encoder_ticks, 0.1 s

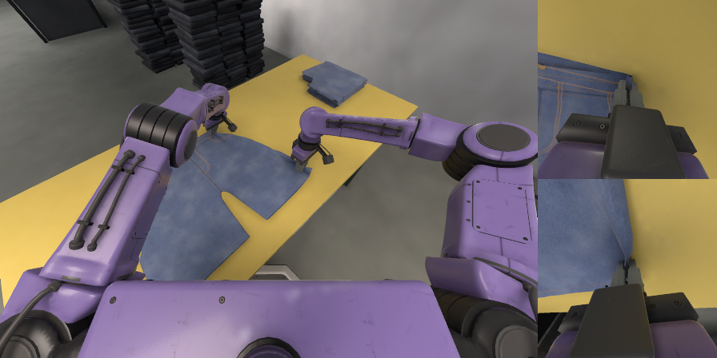R joints 102 33 67 94 -53 -86 35, 511 -120 796, -4 4 -100, 72 -69 -5, 8. L joints 109 -15 -15 49 10 -58 77, 706 244 801, 26 34 -91, 74 -67 -4, 8. Torso joints 641. Base. Head 0 58. Camera 117 0 1343, 53 0 -85, 0 -100 0
3203,2428,2811,3122,1443,1069,2449,8,3286,1879,1882,2602,2164,1393,2920,8,641,0,0,2048,2047,2707

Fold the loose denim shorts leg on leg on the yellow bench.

3224,2428,2811,3124,1468,1051,2454,7,3298,1880,1885,2607,2167,1385,2919,7,641,0,0,2048,2047,2707
